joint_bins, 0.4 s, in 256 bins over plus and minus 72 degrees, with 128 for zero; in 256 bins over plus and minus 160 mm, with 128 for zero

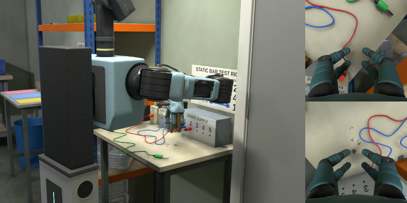R joints 81 13 -88 90 81 -83 13, 451 44 904, 4 12 -99, 44 89 12, 26, tips 19 -21 131, 19 21 131, -19 21 131, -19 -21 131. L joints 52 53 -43 83 63 -104 -50, 514 390 904, -3 8 -100, -38 92 8, 26, tips 19 21 131, 19 -21 131, -19 -21 131, -19 21 131. Torso joints 683. Base. Camera -644 -986 1326, 67 72 -20, 73 -68 1

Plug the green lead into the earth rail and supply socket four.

126 136 125 157 124 124 180 59 128 128 128 128 128 128 128 128 128 128 128 128 103 149 143 154 142 137 182 60 128 128 128 128 128 128 128 128 128 128 128 128 127 128 128 128
